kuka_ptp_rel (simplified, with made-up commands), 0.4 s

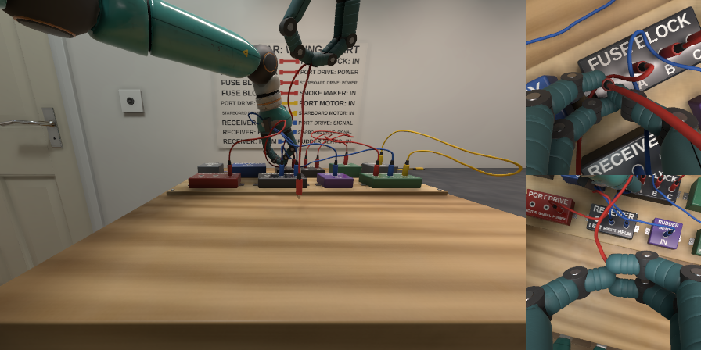R joints 141 66 -83 111 100 -80 151, 508 -77 237, 41 14 -90, 28 -96 -2, 0, tips 0 -7 129, 12 3 130, -12 3 131. L joints 119 30 -82 59 -89 64 -63, 681 -55 59, 33 -26 -91, -49 -87 7, 0, tips 0 3 143, 12 -15 146, -12 1 144. Torso joints 396. Base. Head 0 13. Camera 190 0 125, 98 0 -22, 0 -100 0

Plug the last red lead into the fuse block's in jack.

R: PTP_REL {A1 -0.03, A2 0.00, A3 0.00, A4 -0.09, A5 0.00, A6 0.01, A7 -0.09}
L: PTP_REL {A1 -0.35, A2 -0.14, A3 -0.22, A4 0.34, A5 -0.36, A6 -0.44, A7 0.49}
